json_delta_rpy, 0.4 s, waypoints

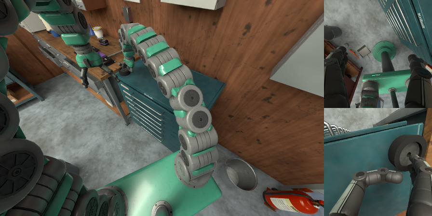R 821 -104 46, 27 10 -96, 90 32 28, 28, tips 0 28 104, 12 73 146, -12 74 147. L 529 67 222, 0 0 -100, -20 -98 0, 126, tips 0 75 145, 12 -74 147, -12 -74 147. Camera 18 -30 564, 56 -25 -79, -41 -91 0

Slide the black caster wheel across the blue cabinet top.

{"right": {"position": {"x": -26.9, "y": -10.8, "z": 67.8}, "rotation": {"roll": -0.1, "pitch": 0.5, "yaw": 0.6}, "thumb": {"thumb_x": 0.0, "thumb_y": -0.1, "thumb_z": -0.4}, "index": {"index_x": 0.0, "index_y": -1.1, "index_z": 0.5}, "middle": {"middle_x": 0.0, "middle_y": -1.1, "middle_z": 0.4}}, "left": {"position": {"x": 0.1, "y": -0.4, "z": -0.1}, "rotation": {"roll": 0.0, "pitch": 0.0, "yaw": -0.1}}}
